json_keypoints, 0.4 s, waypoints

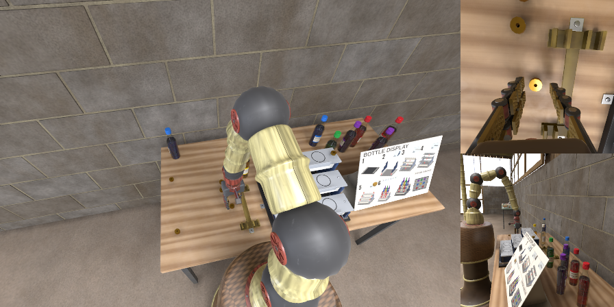R 432 -86 791, 0 0 -100, -21 -98 0, 42. Base. Camera 43 152 1720, 55 -32 -77, -50 -87 0
{"arm": {"points": [432.7, -86.1, 911.3, 439.1, -56.2, 791.3, 425.9, -116.7, 791.4]}, "base": [0.0, 0.0, 0.000]}

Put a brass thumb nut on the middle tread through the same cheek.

{"arm": {"points": [432.8, -83.2, 882.9, 439.2, -53.3, 762.8, 426.0, -113.8, 763.0]}, "base": [0.0, 0.1, 0.000]}
